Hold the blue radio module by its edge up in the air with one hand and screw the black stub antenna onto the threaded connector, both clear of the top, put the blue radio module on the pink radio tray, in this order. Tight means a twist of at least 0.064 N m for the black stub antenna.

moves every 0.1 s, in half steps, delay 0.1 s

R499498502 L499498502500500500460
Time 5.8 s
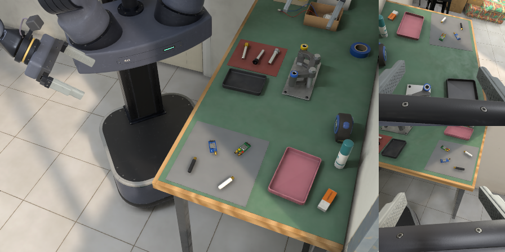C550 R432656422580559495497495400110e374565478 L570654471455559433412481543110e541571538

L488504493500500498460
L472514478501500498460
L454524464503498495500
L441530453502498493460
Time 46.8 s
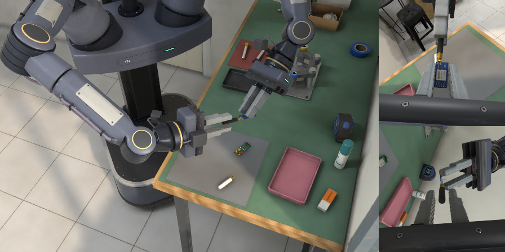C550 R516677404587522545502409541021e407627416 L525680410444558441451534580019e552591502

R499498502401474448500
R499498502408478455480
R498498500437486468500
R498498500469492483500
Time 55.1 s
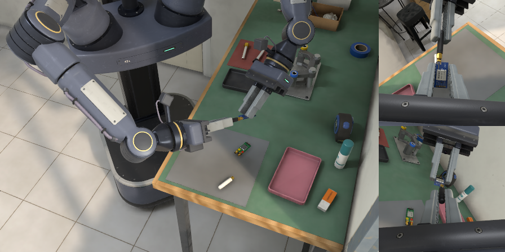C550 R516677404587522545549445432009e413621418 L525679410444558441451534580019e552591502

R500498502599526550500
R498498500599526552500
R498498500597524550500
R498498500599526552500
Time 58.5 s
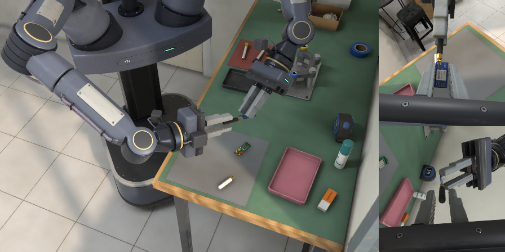C550 R516677404586522545503408539020e407627416 L525679410444558441451534580019e552591502

R498498500412478454480
R498500500440486467500
R499498502469494485500
R499498502
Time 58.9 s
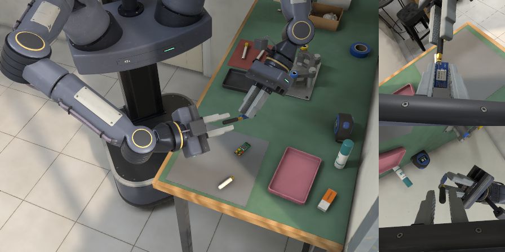C550 R516677404587522545471450581020e404632415 L525680410444558441451534580019e552591502

hold
R498498500500500500500
hold
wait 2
R499498502538510520500
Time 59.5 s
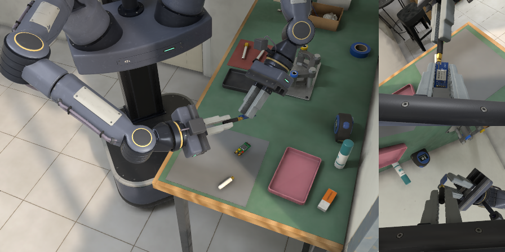C550 R516677404587522544469454583009e403632415 L525679410444558441451534580019e553591502

R499498502576518539500
R500498502590522546500
R500498500592524547500
R498498500594524549500
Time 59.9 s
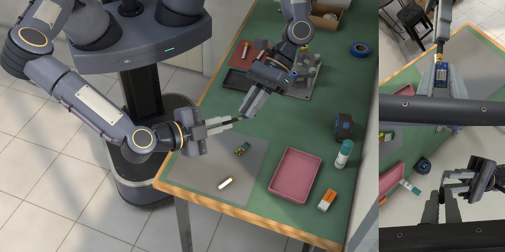C550 R516677404586522545491419557009e406629415 L525679410444558441451534580019e552591502

R498498500594524549500
R498498500592524547500
R500498502592524547500
R500498502592524547500
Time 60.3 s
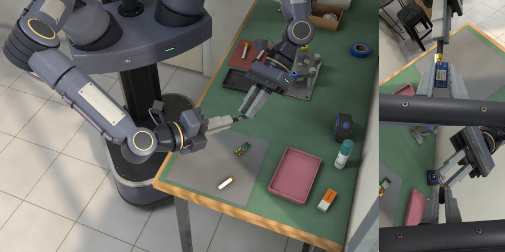C550 R516677404586522545529405491009e410624417 L525679410444558441451534580019e552591502

R498498500592524549500
R498498500592524549500
R498498500592524547500
R500500502592524547500
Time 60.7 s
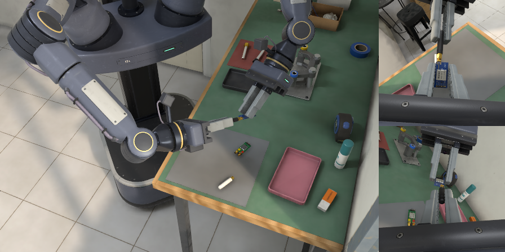C550 R516677404586522545549448430009e414621418 L525679410444558441451534580019e552591502

R500500502594524549500
R498498500594524549500
R498498500590524548500
R498498500592524549500
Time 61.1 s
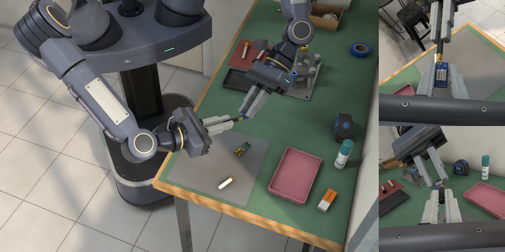C550 R516677404587521545541521411009e418618419 L525680410444558441451534580019e552591502

R499498502590524548500
R500498500580522542500
R500498500566518535500
R498500500554514528500
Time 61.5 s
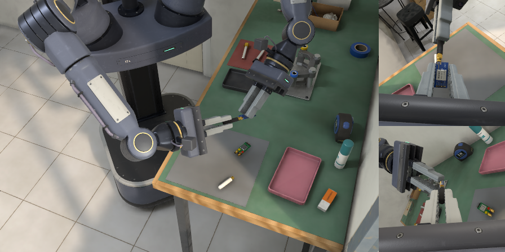C550 R516677404587521544510580441009e421616421 L525679410444558441451534580019e552591502

R499500502545512522500
R499500502535510518500
R499498502524506513500
R499498502512502507500
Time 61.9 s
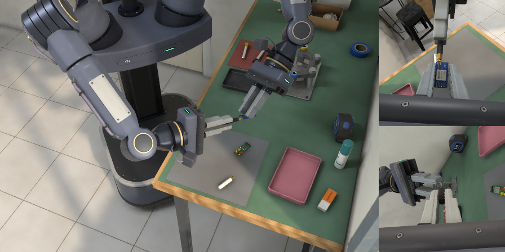C550 R516677404587521544491595471009e422615421 L525680410444558441451533580019e552591501

hold
hold
R499498502500500500525
hold
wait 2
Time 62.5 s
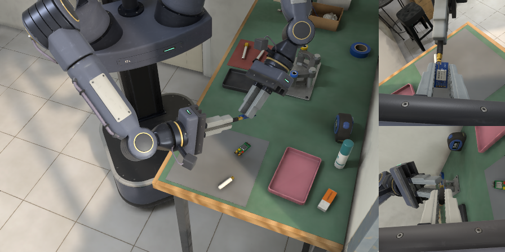C550 R516677404587522544488596476009e422615422 L525679410444558441451534580019e552591502

hold
hold
R494498499 L500498502
R479494491498500499500 L515502509
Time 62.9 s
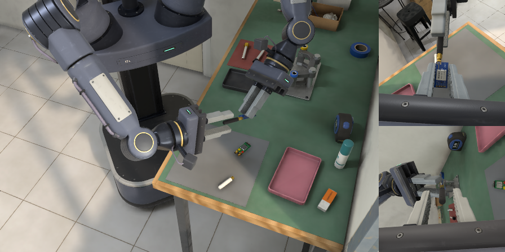C550 R516677404587522544488596477034e423614422 L525680410444558441451534580019e552591502

R461490483495500497500e485494498 L531508515500498500500
R449486478493498496500 L548512505504492501500
R444484475490496494500 L559516488511484503500
R441486471488496495500 L565520472516478504500
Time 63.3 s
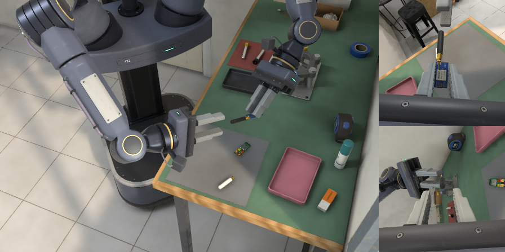C550 R509676401587522544490596474034e419613421 L532681412445559440449533579019e554592502

R444486473490498494500 L568522465519474503500
R454486479491498496500 L569522462519472503500
R470490487493498496500 L567520463519472503500
R486494495 L568524465520470505500
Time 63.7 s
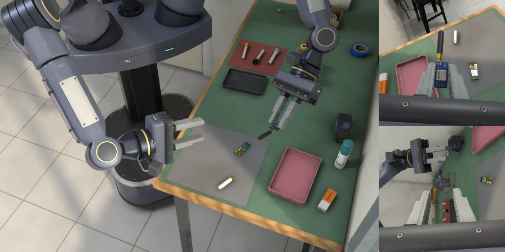C550 R498673395587522544493594466034e413612421 L546686404454565440434520573019e553596495

R494498499 L562532466520470505500
L544550471519472503500
L527564477519472503500
L511568485516474504500
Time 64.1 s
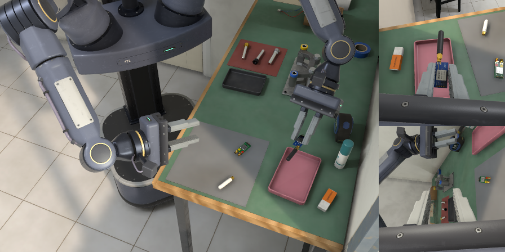C550 R496673394587521544495593465034e412612421 L559696396464573442418506558019e550605484

L502566491513480503500
L497552495506490501500
L495538497502496500500
L498518499
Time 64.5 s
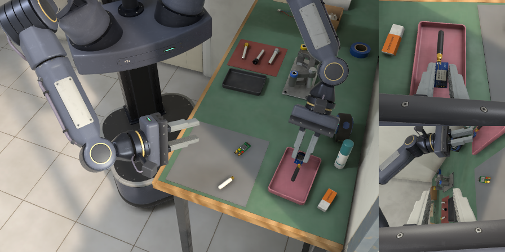C550 R496673394587521544495593465034e412612421 L560707394470577444412500548019e549611479

hold
L499498502
hold
hold
L500502502
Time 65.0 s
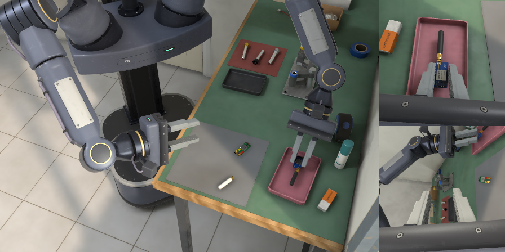C550 R496673394587521544495593465034e412612421 L560710394470577444412500547019e549612479

L500506502
L498508500
L498508500
L499508502
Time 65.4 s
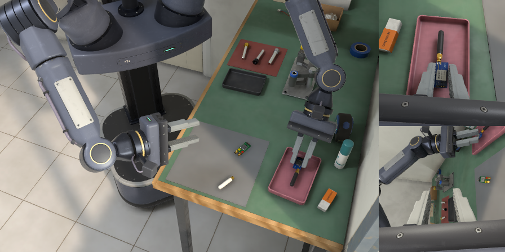C550 R496673394587521544495593465034e412612420 L560711394470577444412500547019e550613478

L499508502
L498506500
L498504500
L499504502
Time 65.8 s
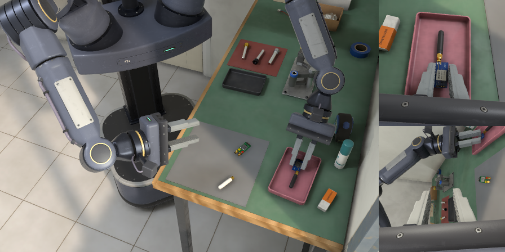C550 R496673394587521544495593465034e412612420 L560714394470577444412500547019e550615478

L499506502
L499508502
L499498502
hold
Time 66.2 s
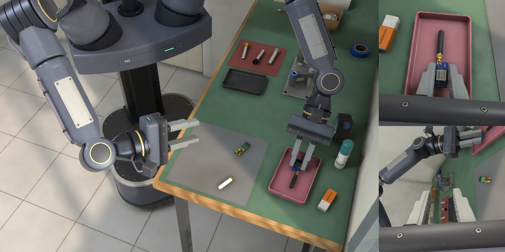C550 R496673394587521544495593465034e412612420 L560714394470577443412501547019e550615478

hold
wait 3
L499498502500500500514
hold
hold
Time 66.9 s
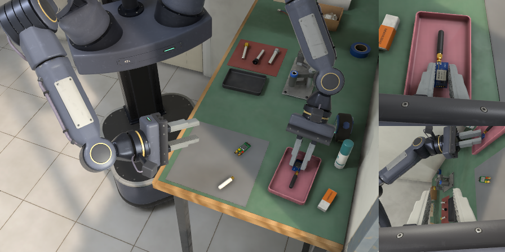C550 R496673394587521544495593465034e412612420 L560714394470577444412500547019e550615478

hold
hold
hold
L500492502
L501478504
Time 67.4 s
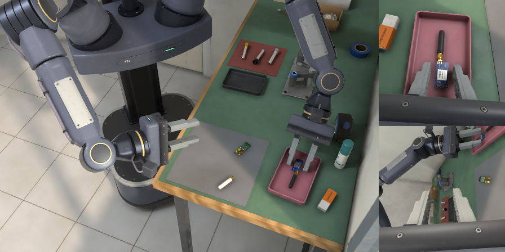C550 R496673394587521544495593465034e412612421 L560714394470577444412500547033e550615478

L502460510
L506442515
L509432520
L513434528
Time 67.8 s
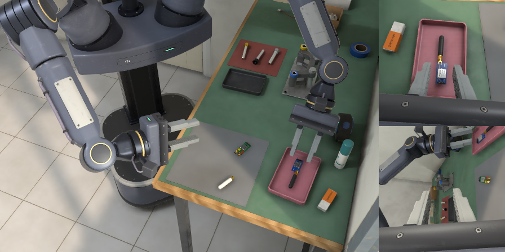C550 R496673394587521544495593465034e412612421 L561703397470577444412500547033e549606482

L516436531
L516434533
L514440532
L511456526
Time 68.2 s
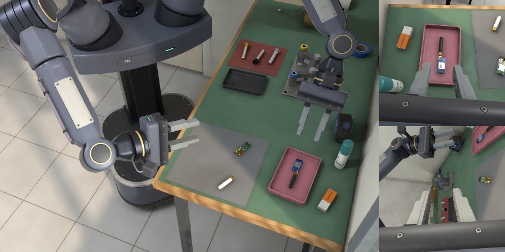C550 R496673394587521544495593465034e412612420 L564691402470577444412500547033e548599487

L506472517
L502486508
hold
hold
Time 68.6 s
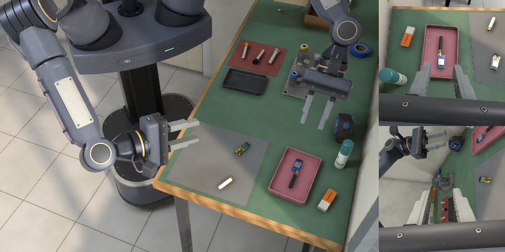C550 R496673394587521544495593465034e412612420 L566686405470577444412500547033e548594491

hold
hold
hold
hold
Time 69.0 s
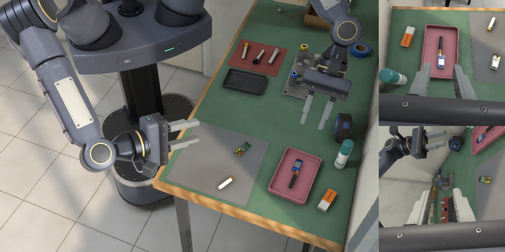C550 R496673394587521544495593465034e412612420 L566686405470577444412500547033e548594491

hold
hold
